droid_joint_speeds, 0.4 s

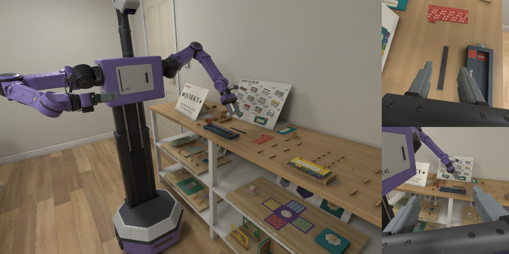R joints 136 89 35 117 150 86 -135, 372 -203 327, -18 98 -7, 95 19 23, 94. L joints 46 123 95 125 81 14 5, 362 523 111, 62 0 -79, 0 -100 0, 46. Torso joints 827. Base. Camera 1279 -391 505, -79 50 -35, 55 83 -5

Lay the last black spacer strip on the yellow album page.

[0.00, 0.01, 0.00, 0.00, -0.01, 0.01, 0.00, 0.00, 0.31, -0.22, -0.41, -0.13, -0.70, -0.01, 0.51, 0.51, 0.000, 0.000, 0.000, 0.000]
